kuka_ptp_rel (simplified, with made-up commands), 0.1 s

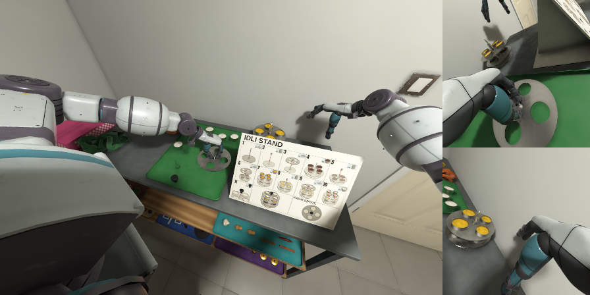R joints 95 11 -68 50 90 -50 -30, 959 103 194, 11 18 -98, 52 83 21, 119, tips 21 -14 152, 30 130 154, 6 130 154. L joints 97 88 -105 112 83 -28 -6, 556 471 27, 0 0 -100, -87 49 0, 11, tips 21 -43 153, 34 -76 154, 9 -72 154. Torso joints 505. Base. Head 42 43. Camera 160 55 629, 54 49 -69, 67 -74 0

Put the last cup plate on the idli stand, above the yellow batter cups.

R: PTP_REL {A1 -0.01, A2 0.06, A3 -0.01, A4 0.11, A5 -0.02, A6 0.01, A7 0.06}
L: PTP_REL {A1 0.31, A2 0.38, A3 0.56, A4 0.49, A5 0.20, A6 -0.84, A7 0.04}
L: GRIP(0.0)
